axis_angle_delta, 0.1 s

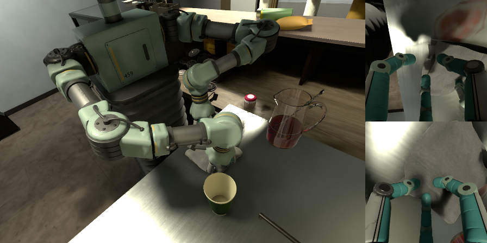R 479 44 939, -25 7 -97, -23 96 13, 25, tips 0 -20 145, 19 11 146, -17 10 145. L 352 106 961, 13 -4 -99, 74 67 7, 42, tips 0 29 147, 25 -15 147, -25 -15 147. Camera 769 -218 1519, -65 35 -68, 59 79 -15

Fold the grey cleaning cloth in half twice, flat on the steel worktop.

right position: 0.0 0.0 -0.2; gripper: 2.8; thumb: 0.0 -0.2 0.1; index: 0.1 0.1 0.0; middle: -0.1 0.1 0.1
left position: 0.0 0.1 -0.1; gripper: 4.2; thumb: 0.0 0.0 0.0; index: 0.0 0.0 0.1; middle: 0.0 0.0 0.0
